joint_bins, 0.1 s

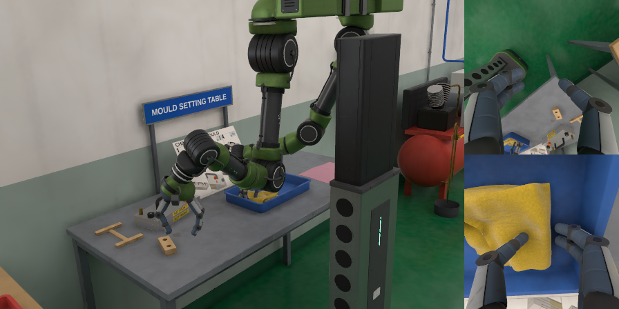R joints -25 18 57 -36 -93 -63, 513 -94 29, 0 0 -100, -3 100 0, 42, tips 0 -30 146, 12 29 146, -12 29 146. L joints 101 4 122 34 -100 136, 67 628 297, 0 0 -100, 74 67 0, 54, tips 0 36 145, 12 -35 146, -12 -36 146. Torso joints 830. Base. Camera -819 1254 833, 70 -65 -30, -69 -72 -5

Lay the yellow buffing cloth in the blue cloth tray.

128 125 139 128 122 123 83 128 128 128 128 128 128 128 128 128 128 128 128 128 128 128 109 128 128 128 128 128 128 128 128 128 128 128 128 128
